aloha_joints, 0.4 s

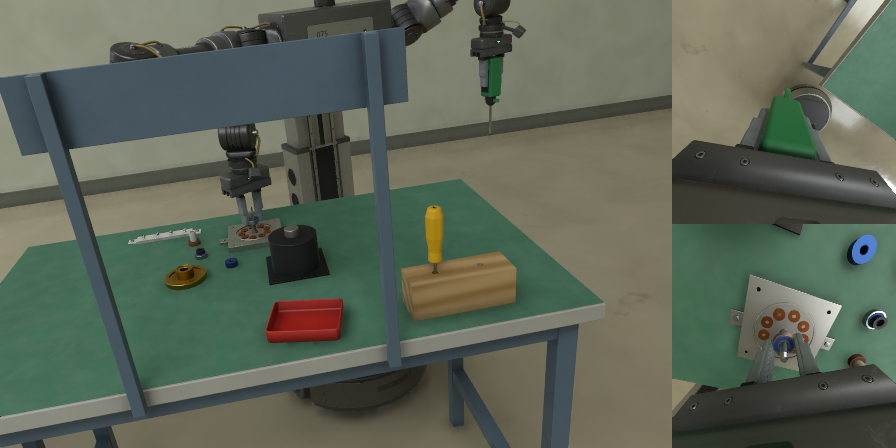R joints 103 68 -124 125 -69 -8 -47, 370 -433 54, 1 0 -100, 18 -98 0, 28. L joints 135 48 -122 133 -73 23 -9, 394 318 253, 0 0 -100, 0 -100 0, 42. Torso joints 767. Base. Camera 1594 -835 575, -81 42 -41, 49 86 -10
[2.352, 0.835, -2.122, 2.328, -1.268, 0.408, -0.158, 0.38, 1.801, 1.193, -2.159, 2.175, -1.212, -0.142, -0.819, 0.25, 0.767, 0.000, 0.000, 0.000]

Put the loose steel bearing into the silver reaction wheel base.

[2.339, 0.831, -2.124, 2.329, -1.261, 0.392, -0.153, 0.27, 1.703, 1.196, -2.097, 2.147, -1.203, -0.176, 0.076, 0.17, 0.774, 0.000, 0.000, 0.000]
